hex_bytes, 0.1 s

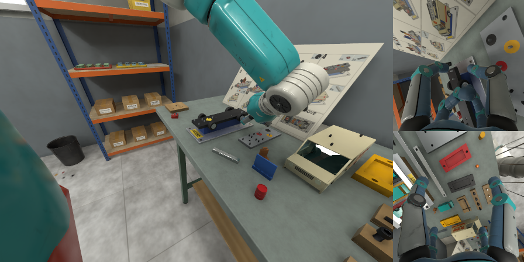R 390 -1 -65, 0 100 0, -75 0 66, 126, tips 0 -73 123, 72 0 123, 0 72 123, -72 0 123. L 188 185 410, 7 57 82, 66 58 -47, 0, tips 0 30 123, 31 0 123, 0 17 79, -29 0 124. Base. Head 42 32. Camera 252, 0 53 85, 100 0 0

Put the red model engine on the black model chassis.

8008008008008008000008008008008008008008008008008008008008287DE7CB7F27F6813DBB8008208008198008018006D39147D5800801800800800800800
